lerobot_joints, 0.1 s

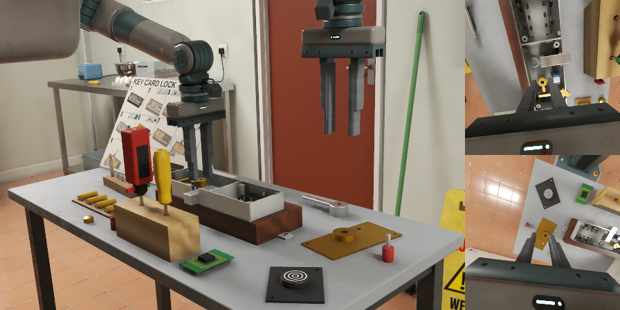R joints 107 41 -128 118 -91 60 -117, 522 -230 234, -1 0 -100, -17 99 1, 35. L joints 74 34 -107 110 -113 71 -9, 506 149 89, 0 0 -100, -100 1 0, 30. Torso joints 929. Base. Camera -210 -780 417, 64 73 -24, 74 -67 -5
{"right_j1.pos": 106.7, "right_j2.pos": 40.9, "right_j3.pos": -128.2, "right_j4.pos": 118.0, "right_j5.pos": -90.9, "right_j6.pos": 60.2, "right_j7.pos": -116.6, "right_grip.pos": 27, "left_j1.pos": 73.7, "left_j2.pos": 34.5, "left_j3.pos": -106.8, "left_j4.pos": 110.1, "left_j5.pos": -113.1, "left_j6.pos": 70.9, "left_j7.pos": -8.8, "left_grip.pos": 23, "t1.pos": 929.1, "forward.pos": 0.0, "left.pos": 0.0, "turn_left.pos": 0.0}

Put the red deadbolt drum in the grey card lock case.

{"right_j1.pos": 98.1, "right_j2.pos": 45.3, "right_j3.pos": -126.3, "right_j4.pos": 111.6, "right_j5.pos": -96.4, "right_j6.pos": 59.2, "right_j7.pos": -133.4, "right_grip.pos": 27, "left_j1.pos": 76.6, "left_j2.pos": 38.0, "left_j3.pos": -107.1, "left_j4.pos": 114.8, "left_j5.pos": -111.5, "left_j6.pos": 72.0, "left_j7.pos": -13.5, "left_grip.pos": 23, "t1.pos": 929.4, "forward.pos": -0.2, "left.pos": 0.0, "turn_left.pos": 0.0}
